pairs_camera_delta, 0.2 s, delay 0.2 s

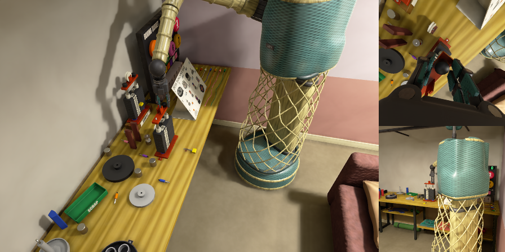R -150 -134 1437, 7 72 69, 99 -11 2, 40. Base. Camera 1194, -7 -72 -69

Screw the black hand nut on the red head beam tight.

position x=+0 y=+0 z=+1 rotation rx=-2.5 ry=-23.8 rz=-22.7 grip=-40 | base forward=+0 left=+0 turn_left=+0.0
